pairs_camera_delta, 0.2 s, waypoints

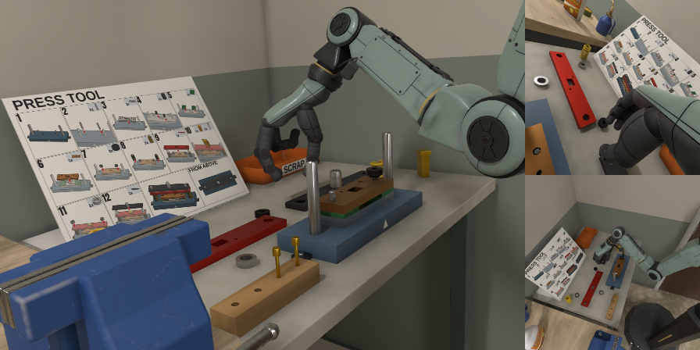R 55 -10 902, 10 97 24, -99 6 16, 38, tips 19 28 149, 31 84 150, 8 85 150, -13 48 80. Base. Camera 306, -8 -97 -24

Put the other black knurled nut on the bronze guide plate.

position x=-43 y=+13 z=+10 rotation rx=+0.3 ry=-0.7 rz=+0.8 grip=+1 thumb thumb_x=+0 thumb_y=+0 thumb_z=+0 index index_x=+0 index_y=+0 index_z=+0 middle middle_x=+0 middle_y=+0 middle_z=+0 ring ring_x=+0 ring_y=+0 ring_z=-1 | base forward=+0 left=+0 turn_left=+0.0
